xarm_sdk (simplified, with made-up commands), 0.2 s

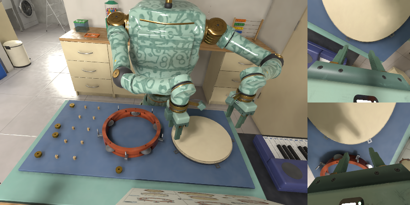R 524 55 97, 0 0 -100, 95 31 0, 58. L 438 321 98, 1 0 -100, -95 -30 -1, 60. Base. Camera 991 -28 603, -78 -1 -62, -5 100 5
right.set_servo_cartesian([524.3, 54.8, 97.1, -179.7, -0.1, 108.2])
right.set_gripper_position(449)
left.set_servo_cartesian([438.3, 321.4, 97.8, -179.5, 0.0, -72.3])
left.set_gripper_position(466)
base.move(0.0, 0.0, 0.0)

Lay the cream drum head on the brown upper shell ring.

right.set_servo_cartesian([524.7, 54.0, 96.6, -180.2, -0.2, 107.6])
right.set_gripper_position(460)
left.set_servo_cartesian([437.8, 321.3, 97.6, -179.4, 0.4, -72.3])
base.move(0.1, 0.1, 0.0)
